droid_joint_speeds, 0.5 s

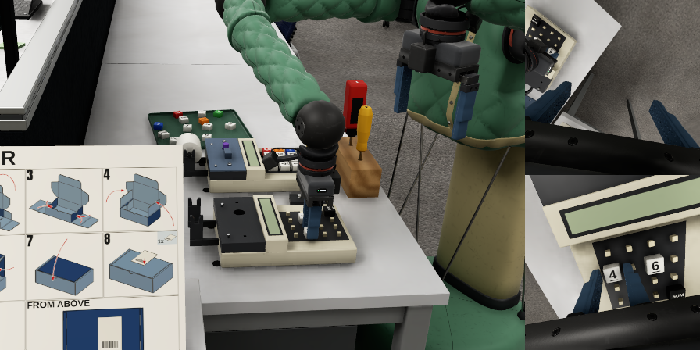R joints 94 3 -104 84 -84 76 105, 740 242 57, 0 0 -100, -42 -91 1, 31. L joints 110 67 -91 103 -79 105 -142, 716 467 353, 0 0 -100, 0 100 0, 110. Torso joints 524. Base. Camera 1479 1145 711, -51 -74 -43, -84 55 5

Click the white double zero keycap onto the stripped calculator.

[0.07, 0.07, 0.04, 0.09, 0.04, 0.05, 0.00, 0.73, 0.00, 0.00, 0.00, 0.01, 0.00, 0.00, 0.00, 0.00, 0.001, 0.000, 0.000, 0.000]
